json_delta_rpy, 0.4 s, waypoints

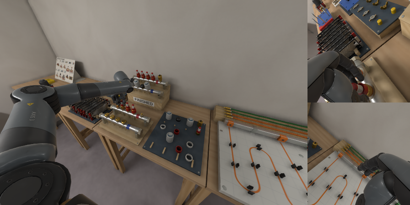R 401 -365 404, -1 0 -100, 100 0 -1, 96, tips 17 -13 122, 29 106 123, 6 107 125, -18 107 121. L 610 480 132, -2 -20 -98, -10 -97 20, 28, tips 17 -25 124, 25 -69 125, 6 -68 125, -13 -41 66. Base. Head 22 36. Camera 131 33 578, 75 30 -58, 37 -93 0

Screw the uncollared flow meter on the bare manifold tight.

{"right": {"position": {"x": 0.1, "y": -0.7, "z": 0.4}, "rotation": {"roll": 0.1, "pitch": -0.3, "yaw": -0.1}}, "left": {"position": {"x": -1.9, "y": -0.7, "z": 0.0}, "rotation": {"roll": 0.3, "pitch": 0.5, "yaw": 52.0}, "thumb": {"thumb_x": 0.1, "thumb_y": -0.3, "thumb_z": -0.1}, "index": {"index_x": 0.1, "index_y": 0.3, "index_z": 0.0}, "middle": {"middle_x": 0.0, "middle_y": -0.1, "middle_z": 0.0}, "ring": {"ring_x": -0.1, "ring_y": 0.3, "ring_z": -0.4}}}
